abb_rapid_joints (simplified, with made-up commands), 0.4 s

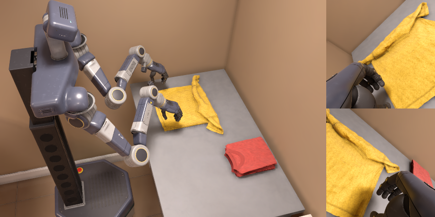R joints 26 49 -74 102 18 -91 57, 498 -57 921, -1 0 -100, 100 -1 -1, 35, tips 15 22 125, 21 71 125, 4 72 125, -12 72 122, -27 75 110. L joints -50 58 88 108 -29 -83 -60, 497 222 918, -1 0 -100, -99 12 1, 34, tips 14 -22 124, 21 -72 125, 4 -72 125, -13 -72 122, -28 -74 109. Torso joints 597. Base. Camera 195 -1142 2180, 16 67 -73, 97 -23 0
T_ROB_R: MoveAbsJ [26.1,49.1,-74.5,102.2,18.4,-91.4,57.4], v10, fine, tool0;
T_ROB_R: g_MoveTo 34.8;
T_ROB_R: Set_thumb [15.1,21.7,124.5];
T_ROB_R: Set_index [20.7,71.2,125.4];
T_ROB_R: Set_middle [4.1,71.9,125.3];
T_ROB_R: Set_ring [-12.4,72.4,121.5];
T_ROB_R: Set_little [-27.1,74.5,109.6];
T_ROB_L: MoveAbsJ [-49.6,58.5,87.6,107.8,-28.6,-83.0,-60.3], v10, fine, tool0;
T_ROB_L: g_MoveTo 34.5;
T_ROB_L: Set_thumb [14.5,-22.4,124.3];
T_ROB_L: Set_index [20.9,-71.7,125.1];
T_ROB_L: Set_middle [4.1,-72.1,125.2];
T_ROB_L: Set_ring [-12.7,-72.4,122.1];
T_ROB_L: Set_little [-27.9,-74.0,109.3];
Set_torso [597.4];
Set_base [0.0,0.0,0.0];

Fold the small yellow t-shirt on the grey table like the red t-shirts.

T_ROB_R: MoveAbsJ [25.5,45.0,-77.8,104.5,12.0,-94.2,64.1], v80, fine, tool0;
T_ROB_R: g_MoveTo 34.5;
T_ROB_R: Set_thumb [15.3,21.8,124.5];
T_ROB_R: Set_index [20.8,71.1,125.4];
T_ROB_R: Set_middle [4.1,71.0,125.3];
T_ROB_R: Set_little [-27.1,73.6,109.6];
T_ROB_L: MoveAbsJ [-53.8,55.8,93.4,111.8,-24.2,-81.2,-60.9], v80, fine, tool0;
T_ROB_L: g_MoveTo 34.7;
T_ROB_L: Set_thumb [14.6,-22.2,124.3];
T_ROB_L: Set_index [20.8,-71.8,125.1];
T_ROB_L: Set_middle [4.1,-71.1,125.2];
T_ROB_L: Set_ring [-12.7,-71.5,122.1];
T_ROB_L: Set_little [-28.0,-74.2,109.3];
Set_base [-0.1,0.0,0.0];
